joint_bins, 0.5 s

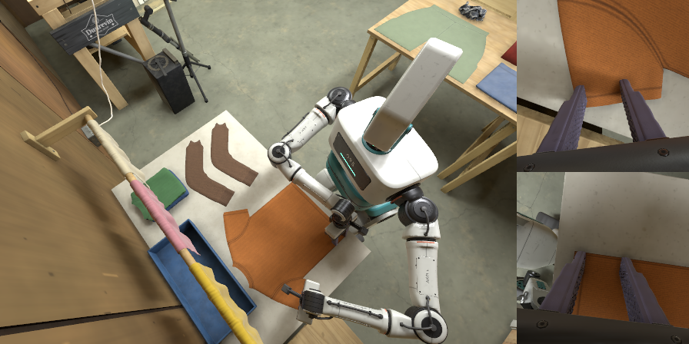R joints 78 -13 -94 101 -103 77 7, 213 190 16, -8 23 -97, 95 31 0, 45. L joints 81 62 -88 99 85 -85 -4, 459 343 14, 0 0 -100, -65 -76 0, 44. Torso joints 283. Base. Camera 571 272 1152, -13 -40 -91, -92 39 -4

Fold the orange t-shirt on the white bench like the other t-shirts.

128 128 129 125 128 128 127 55 128 128 128 128 128 128 128 54 128 128 128 128
